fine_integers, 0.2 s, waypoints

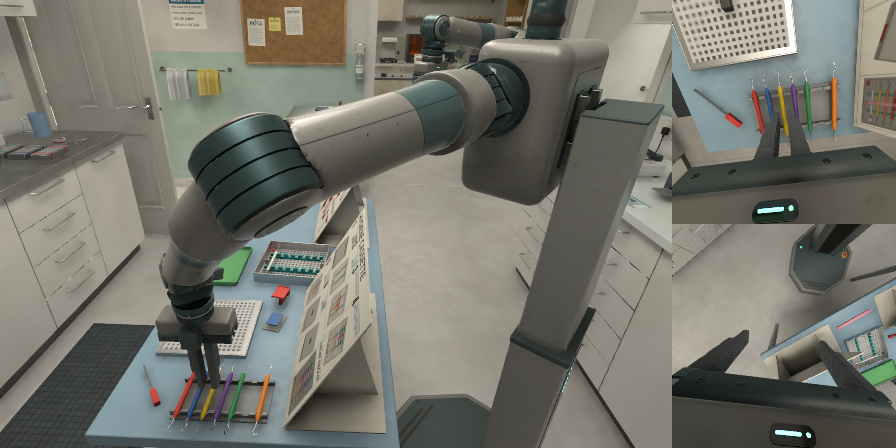R 441 -279 406, 0 0 -100, 0 100 0, 128. L 330 645 57, 0 0 -100, -77 -64 0, 15. Base. Camera -211 884 682, 59 -66 -46, -74 -67 1
44086,-27924,40550,-6,-31394,1,12800,33015,64495,5667,28420,-13373,20,1496,0,0,0

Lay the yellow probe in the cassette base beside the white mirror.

44104,-27909,40546,-6,-31390,-20,12800,33004,64577,4050,28418,-13374,19,1496,3,-8,-5
